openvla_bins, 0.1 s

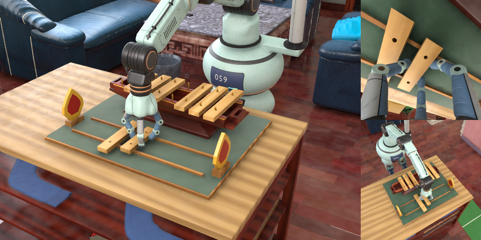R -111 53 1290, -1 87 49, 86 26 -43, 42, tips 0 -31 146, 23 15 145, -23 15 145. Base. Camera 711, 1 -87 -49

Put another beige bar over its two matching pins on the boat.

128 128 128 128 128 128 43 128 129 128 128 128 128 128 128 128 128 128 128
